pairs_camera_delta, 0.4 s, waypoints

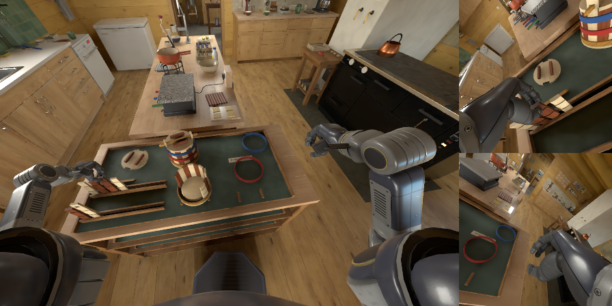R 270 -15 500, 0 44 90, 1 -90 44, 23, tips 15 28 124, 24 66 125, 7 66 125, -10 40 66, -22 39 59. L -586 114 698, 0 63 78, 16 77 -62, 5, tips 15 -37 124, 24 -57 125, 6 -56 125, -10 -40 61, -21 -40 55. Base. Head 0 52. Camera 771, 0 -62 -78

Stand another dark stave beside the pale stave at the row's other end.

R: position x=+0 y=+0 z=+0 rotation rx=-0.1 ry=-0.2 rz=-0.2 thumb thumb_x=+0 thumb_y=+0 thumb_z=+0 index index_x=+0 index_y=+0 index_z=+0 middle middle_x=+0 middle_y=+0 middle_z=+0 ring ring_x=+0 ring_y=+1 ring_z=-1 little little_x=+0 little_y=+0 little_z=+0 | L: position x=+1 y=-52 z=-67 rotation rx=-0.1 ry=+0.0 rz=+0.0 grip=-5 thumb thumb_x=+1 thumb_y=-10 thumb_z=-3 index index_x=-1 index_y=+6 index_z=-2 middle middle_x=+0 middle_y=+6 middle_z=-3 ring ring_x=+0 ring_y=-1 ring_z=-5 little little_x=+0 little_y=-1 little_z=-3 | base forward=+0 left=+0 turn_left=+0.0
